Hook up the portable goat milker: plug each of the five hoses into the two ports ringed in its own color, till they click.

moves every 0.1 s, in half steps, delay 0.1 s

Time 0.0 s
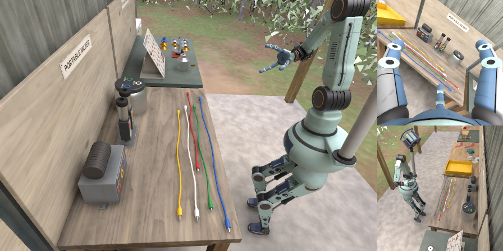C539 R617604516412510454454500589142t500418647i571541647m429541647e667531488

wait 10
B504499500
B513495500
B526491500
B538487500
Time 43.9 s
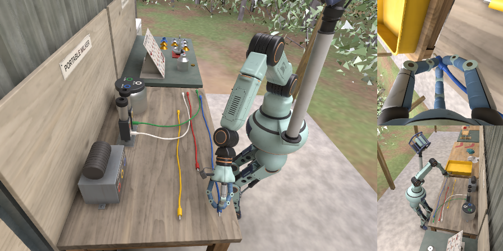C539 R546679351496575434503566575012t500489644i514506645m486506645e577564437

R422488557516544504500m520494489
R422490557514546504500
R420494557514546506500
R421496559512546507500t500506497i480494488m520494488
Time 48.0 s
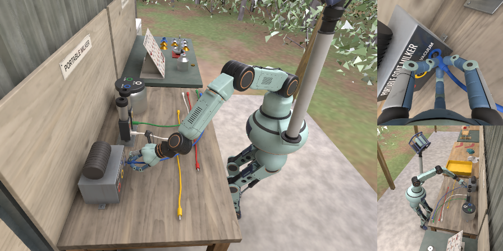C539 R456681400420559510560578519012t500489644i514507645m486507645e557591438

R489498499
R487500499
Rm522495488
hold
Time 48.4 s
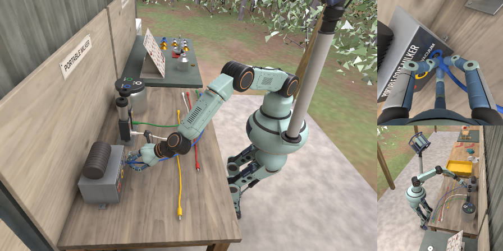C539 R455681399420560511560577519012t500490644i514509645m487508645e557592438

hold
R501502502499496513500i481492489m518493490
R503502503499492525500i490497496m509498496
R504502501498490532500t500499500i500501500m500501500
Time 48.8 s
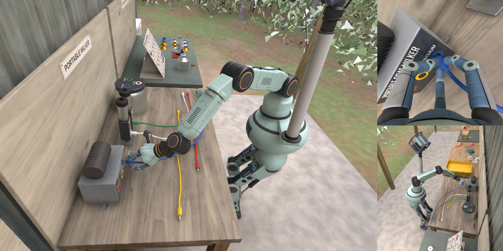C539 R454681400418557510558580519012t500490644i514508645m487508645e557592438

R504502501498490532500t500498500i502502500m498502500
R504506501498490530500t500495500i503503500m497503500
R504508501498490530500t500495500i503502500m497502500
R506510500500490529500i502502500
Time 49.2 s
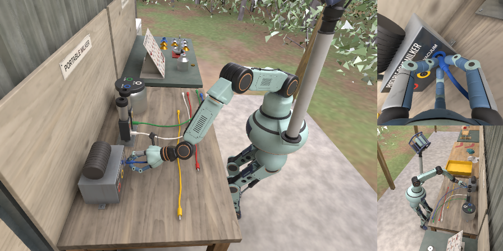C539 R455681400407537502537590521018t500488644i517509646m484509645e556594438

R507512502500492529500m500499500
R505510503498494523500t500496501m500499500
R504510501498494515500t500495501m499500500
Rt500495502i500500501m498501501
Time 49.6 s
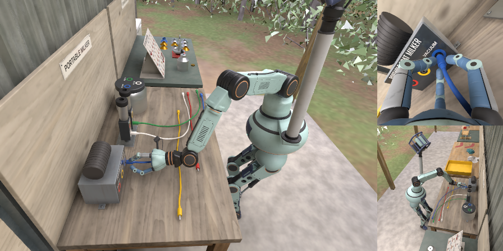C539 R456683400402518496517596522023t500484644i519511646m483510645e554601437

R501502502501500502500t500496502i501500501
hold
R500500500
Rt500499500
R498500501
R495500504t500505500i495498500m504498500
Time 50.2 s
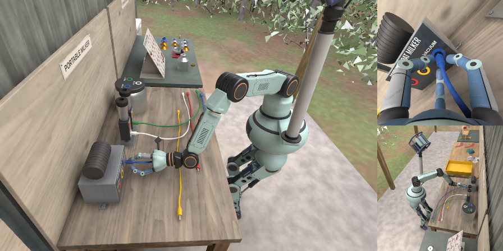C539 R456684400401515495514597522029t500478647i520511647m481511646e554603437

hold
Rt500505500i495497500
Rt500505500i495497500m504498500
Rt500505500i495497500m504498500
